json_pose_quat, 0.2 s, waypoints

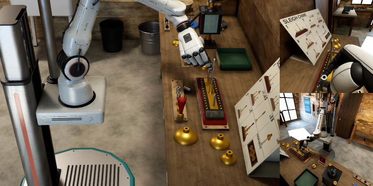R 666 74 142, 54 -3 -84, -7 -100 -1, 3, tips 23 49 176, 23 81 178, 9 64 89, -14 61 80, -31 59 72. Base. Camera 325 -1452 1040, 1 82 -57, 100 -2 -1
{"arm": {"position": [0.666, 0.074, 0.142], "rotation": [0.004, 0.959, -0.035, 0.282], "gripper": 0.003, "thumb": [0.023, 0.049, 0.176], "index": [0.023, 0.081, 0.178], "middle": [0.009, 0.064, 0.089], "ring": [-0.014, 0.061, 0.080], "little": [-0.031, 0.059, 0.072]}, "base": [0.000, 0.000, 0.000]}

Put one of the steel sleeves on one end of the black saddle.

{"arm": {"position": [0.666, 0.074, 0.138], "gripper": 0.000, "thumb": [0.025, 0.062, 0.172], "index": [0.025, 0.069, 0.174], "ring": [-0.014, 0.062, 0.079], "little": [-0.030, 0.059, 0.073]}}
